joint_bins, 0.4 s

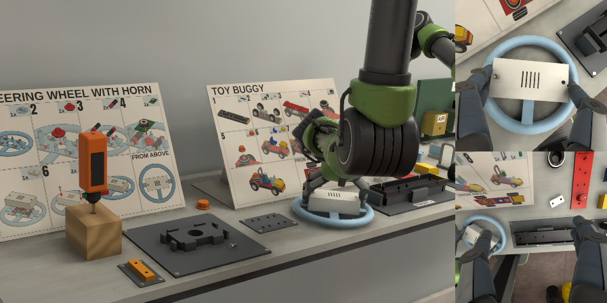R joints 0 24 84 43 -108 84, 618 -140 193, 14 5 -99, 30 -95 0, 126, tips 0 -75 146, 12 74 147, -12 74 147. L joints -12 -10 94 50 -68 52, 476 40 38, 53 -22 -82, -40 -92 -1, 110, tips 0 63 146, 12 -64 147, -12 -64 147. Torso joints 735. Base. Camera -691 721 524, 90 -32 -28, -31 -95 7

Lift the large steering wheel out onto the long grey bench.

128 128 128 128 128 128 255 128 128 128 128 128 128 128 128 128 128 128 126 128 129 127 193 128 128 128 128 128 128 128 128 128 128 128 128 128
